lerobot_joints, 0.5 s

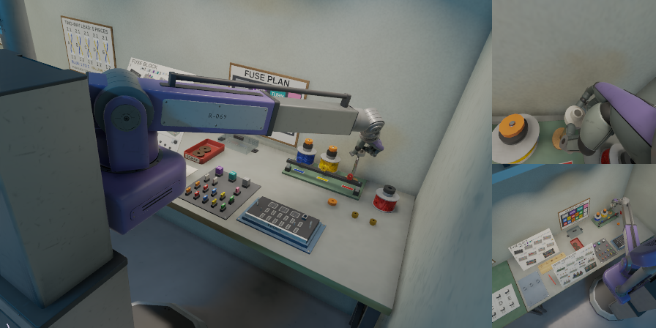R joints 37 83 255 28 -50 -13, 773 -418 133, 17 30 -94, 88 -48 0, 13, tips 17 24 104, 17 72 105, 7 32 70, -7 29 64, -17 31 57. Torso joints 689. Base. Camera -396 -541 656, 77 40 -49, 50 -86 10
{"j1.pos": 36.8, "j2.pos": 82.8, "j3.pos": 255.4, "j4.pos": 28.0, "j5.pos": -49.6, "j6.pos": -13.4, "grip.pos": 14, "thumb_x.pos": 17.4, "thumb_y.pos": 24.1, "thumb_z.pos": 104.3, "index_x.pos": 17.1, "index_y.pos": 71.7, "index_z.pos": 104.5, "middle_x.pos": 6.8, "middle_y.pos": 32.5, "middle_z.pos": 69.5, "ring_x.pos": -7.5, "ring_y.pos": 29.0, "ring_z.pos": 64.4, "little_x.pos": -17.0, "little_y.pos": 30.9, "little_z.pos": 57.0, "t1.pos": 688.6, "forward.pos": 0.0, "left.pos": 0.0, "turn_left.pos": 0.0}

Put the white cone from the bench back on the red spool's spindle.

{"j1.pos": 36.8, "j2.pos": 80.7, "j3.pos": 258.7, "j4.pos": 28.8, "j5.pos": -47.7, "j6.pos": -14.7, "grip.pos": 0, "thumb_x.pos": 17.4, "thumb_y.pos": 30.4, "thumb_z.pos": 102.3, "index_x.pos": 17.9, "index_y.pos": 65.6, "index_z.pos": 102.4, "middle_x.pos": 6.8, "middle_y.pos": 32.1, "middle_z.pos": 70.2, "ring_x.pos": -7.7, "ring_y.pos": 28.8, "ring_z.pos": 63.5, "little_x.pos": -16.5, "little_y.pos": 31.0, "little_z.pos": 57.7, "t1.pos": 688.6, "forward.pos": -0.1, "left.pos": 0.1, "turn_left.pos": 0.0}
